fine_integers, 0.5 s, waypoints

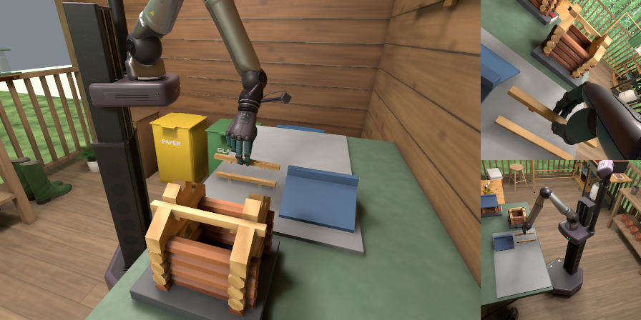R 385 -318 112, 0 0 -100, -39 -92 0, 9, tips 15 34 124, 24 58 125, 6 58 125, -9 40 58, -21 40 53. Base. Camera 305 -966 438, 9 89 -45, 100 -9 2
38474,-31809,11189,-30749,6281,55,894,1512,3441,12409,2382,5843,12532,586,5827,12501,-941,4013,5784,-2108,4014,5258,0,0,0

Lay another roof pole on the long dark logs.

35155,-43443,17854,-30792,6276,21,0,1682,5059,11843,2224,4968,12232,544,4975,12128,-1041,4111,5712,-2113,4111,5178,-3,19,1
